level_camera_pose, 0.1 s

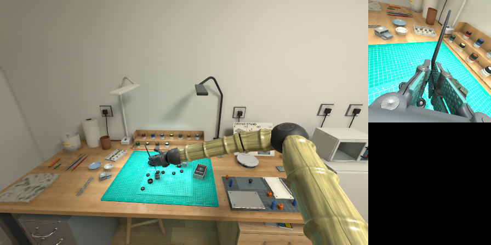R -195 556 737, -67 51 54, 63 -1 78, 7. Base. Camera 646, 0 38 93, 100 0 0
R451639434433551554563499578007 B500500500

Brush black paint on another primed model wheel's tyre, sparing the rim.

R451639434433551554563499578000
